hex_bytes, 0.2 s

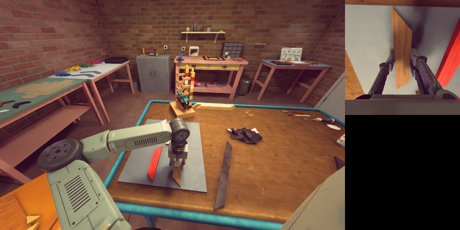R 25 549 327, 0 100 0, -100 0 10, 36. Base. Head -29 36. Camera 577, 0 58 81, 100 0 0

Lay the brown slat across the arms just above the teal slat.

7FF801673800800800FF0800800800800800
